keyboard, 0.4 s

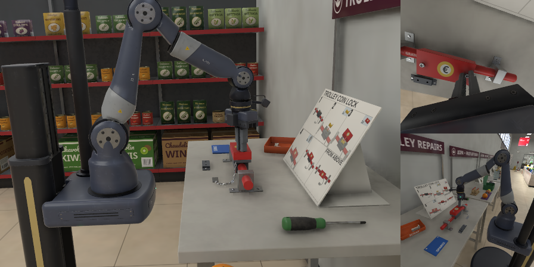R 122 323 1157, 1 100 0, 54 0 -84, 9. Base. Camera 432, -1 23 97, 100 4 0

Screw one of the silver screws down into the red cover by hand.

> q22 z15
